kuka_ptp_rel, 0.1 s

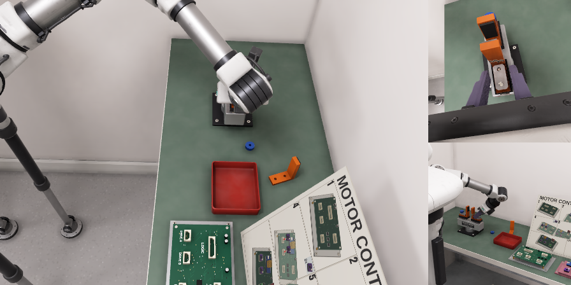R joints -38 117 115 94 91 98 -139, 779 114 118, -1 68 -73, 100 1 0, 34. Torso joints 632. Base. Camera 682 -535 781, 5 60 -80, 100 0 6

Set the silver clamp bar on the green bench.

; hold
